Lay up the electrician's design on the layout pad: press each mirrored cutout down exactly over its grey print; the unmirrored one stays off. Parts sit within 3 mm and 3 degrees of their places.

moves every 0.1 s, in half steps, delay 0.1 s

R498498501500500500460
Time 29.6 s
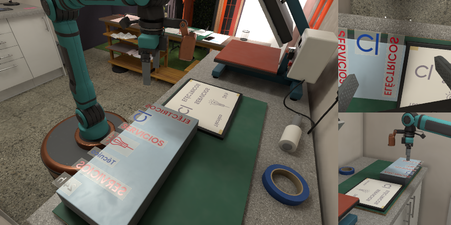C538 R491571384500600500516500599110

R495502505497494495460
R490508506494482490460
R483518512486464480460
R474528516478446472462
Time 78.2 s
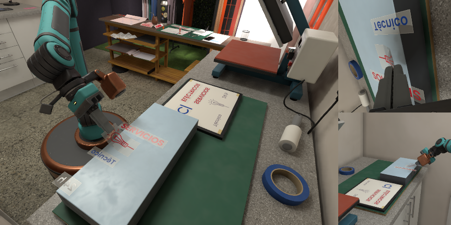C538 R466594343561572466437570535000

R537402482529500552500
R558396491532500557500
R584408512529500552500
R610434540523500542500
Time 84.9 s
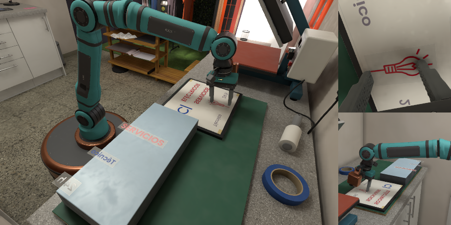C538 R563612408515599492414517548064

R564502466
R571496459
R571488461
R557472468
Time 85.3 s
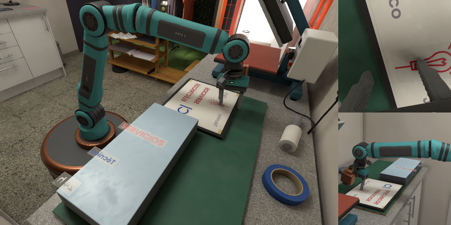C538 R573612402514599492414516548063

R538456480
R517458490
R505472497
hold
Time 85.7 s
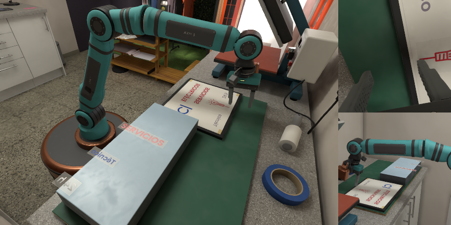C538 R578606399515599492414517548063

hold
hold
R479484493500500500462
R455470481
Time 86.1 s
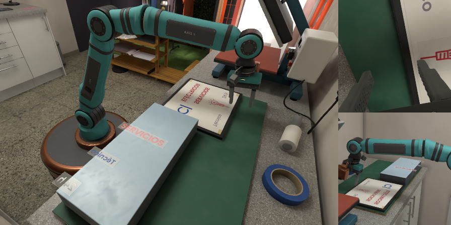C538 R578606399515599492414517548051

R418448466
R390434453
R369426444499500498500
R358428440
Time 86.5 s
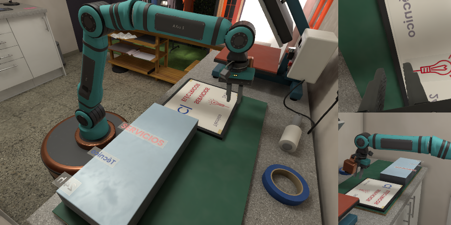C538 R563597392516598492414518548025

R351440436495500495500
R345454433494500492500
R339472431493500488500
R338484429491500486500
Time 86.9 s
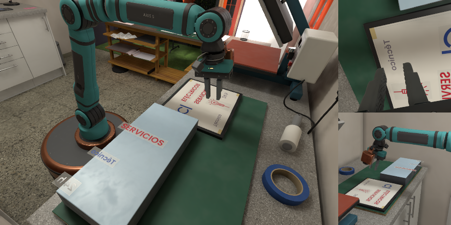C538 R538589381520597490415523547025

R336492428490500483500
R336496430490500483500
R334496430488502483500
R334498430488502483500
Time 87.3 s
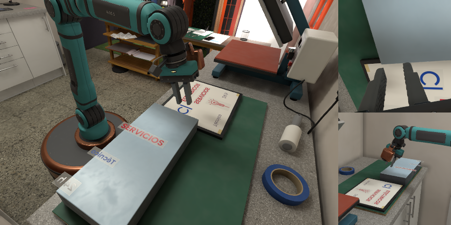C538 R512588369530594485418533546025

R334498428488502483500
R336498428488500483500
R336498428488500481500
R336500428486500480500
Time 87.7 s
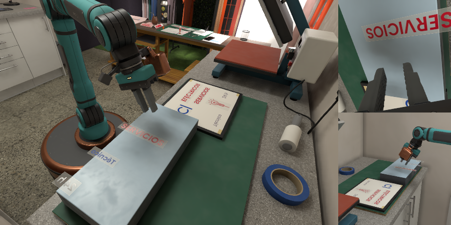C538 R485588357540589479422545543025

R340502429485502476500
R343504432482502473500
R348510431481502469500
R356518429478502464500
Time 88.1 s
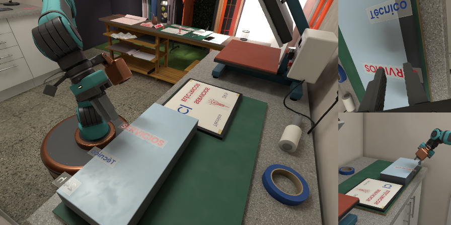C538 R460589346553580472430560539025

R398530435482502471500
R451538447486502480500
R490534465
hold
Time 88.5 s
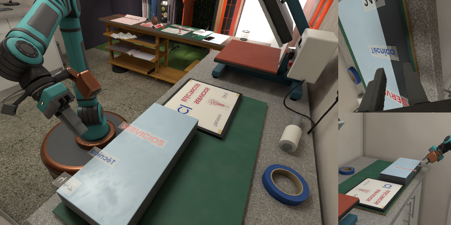C538 R448595336563570465439572534025

hold
hold
hold
R507506496496500491500
R519514490492500484500
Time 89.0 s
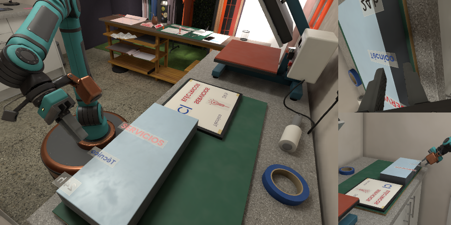C538 R448596336563569465439572534025

R526520486489500479500
R528524484490500481500
R528524484493500488500
R528522486496500493500
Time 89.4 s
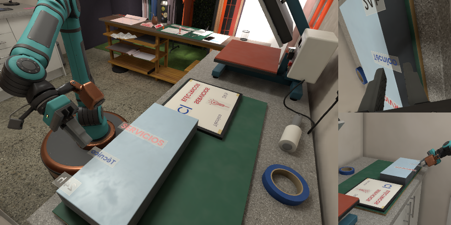C538 R453600333570561461447580530025

R523510489
R514496495
R507486497
R500480500
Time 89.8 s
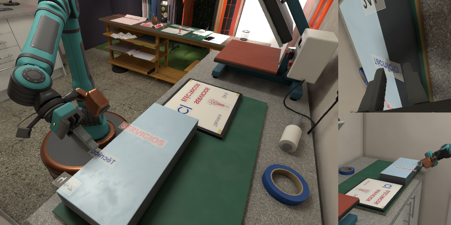C538 R456602331571559461449581529025

R500484502
hold
hold
hold
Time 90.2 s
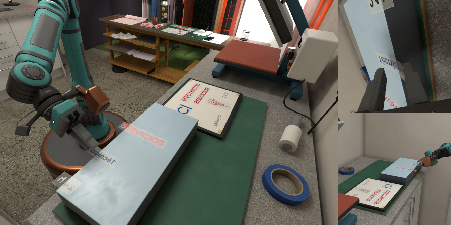C538 R456600331571559461449581529025

R498496501500500500474
hold
hold
hold
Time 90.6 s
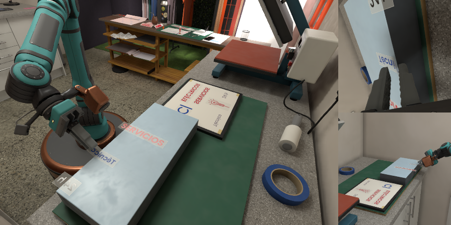C538 R456599331571559461449581529000

hold
R500496502501500502500
R500492502503500505500
R500490502504500507500
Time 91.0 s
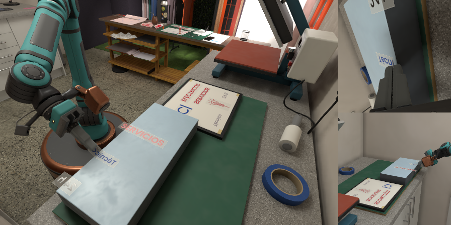C538 R456599331570560461448580529000

R500488502504500507500
R500488502504500509500
R501488502504500509500
R504484499507500514500
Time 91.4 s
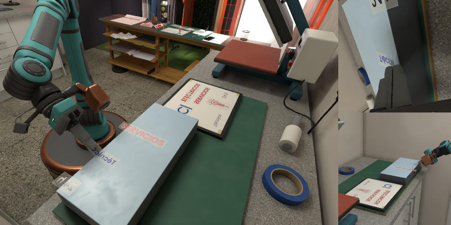C538 R457598331567564463445577531000

R509474496510500519500
R514460493514500526500
R521444491520500536500
R530422487526500545500
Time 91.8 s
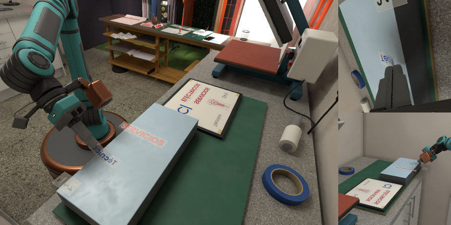C538 R458594330560573467436568536000

R541404485530504554500
R564406499533520553500
R591420522530538546500
R618448548523558532500
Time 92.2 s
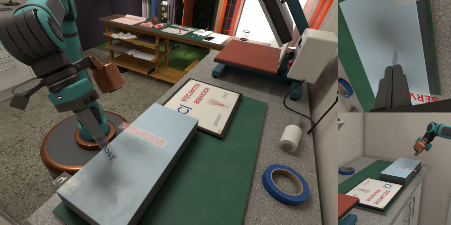C538 R466580328535591479423541549000

R636474567516572518500
R646492578510580509500
R649500582507584504500
R651504583507584504500
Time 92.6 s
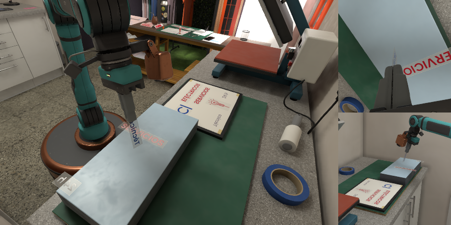C538 R488576338515597479444526579000

R651504585508584502500
R651504585508584500500
R649506584506584499500
R645516582507584497500
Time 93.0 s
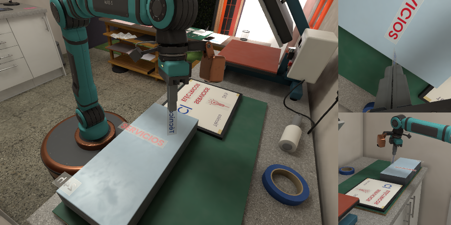C538 R513577351503598478487522597000

R640530578507580497500
R629550572507574497500
R612566564504566499500
R586570547502550499500
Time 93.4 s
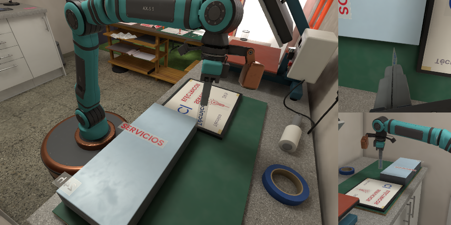C538 R536583363494598482530518594000

R558560534500534498500
R530538519500520498500
hold
hold
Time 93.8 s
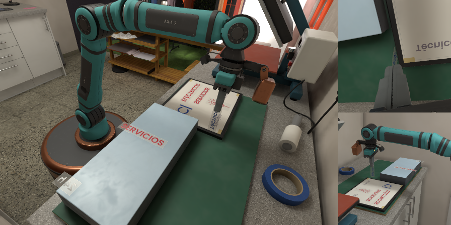C538 R546592368491598484548518586000

R500500502
hold
hold
R507504516
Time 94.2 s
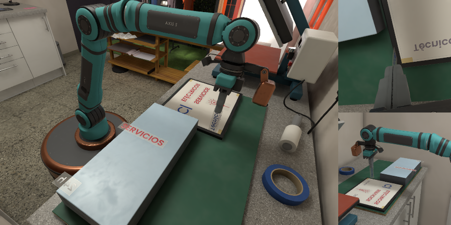C538 R546593368492598485549518586000

R515510530
R522516544
R525518551
R526520553
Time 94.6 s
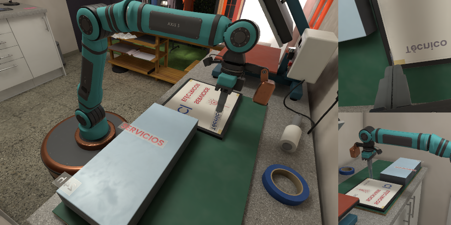C538 R549595374492598484548518586000

R524520553
R523524549
R521530542
R516536535
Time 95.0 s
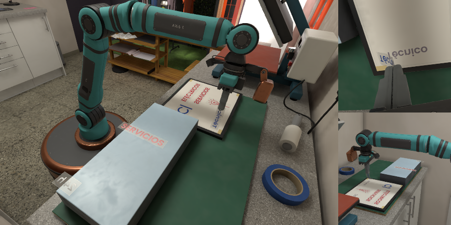C538 R553600381491598484549518586000

R514538528
R509534523
R506530518
R505526514
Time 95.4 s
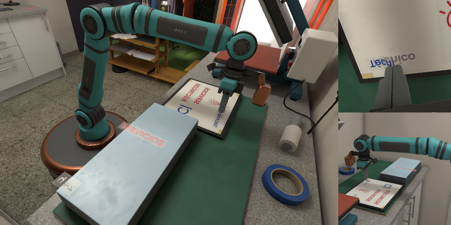C538 R555606385491598484549518586000

R504522511
R500518508
R501514506
R499508504
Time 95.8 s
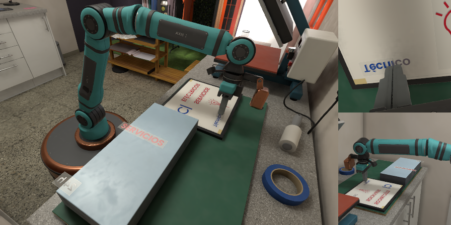C538 R556609386492598484548518586000

hold
R500508502
hold
hold
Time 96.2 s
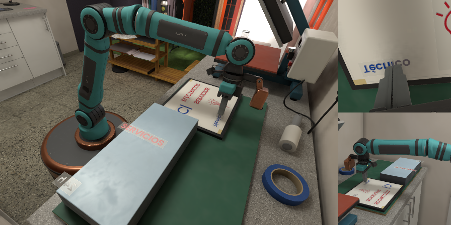C538 R556609386492598484548518586000

hold
hold
R499504504
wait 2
R499502504502500500540
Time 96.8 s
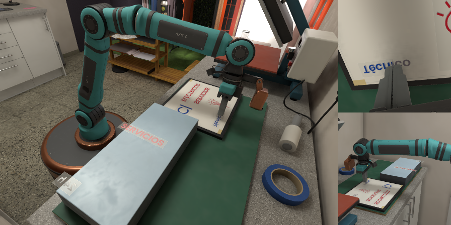C538 R556610386491598484548518586000

R499502504502500499540
R499500504502500499540
R498496501500500498530
R498494501500500500500
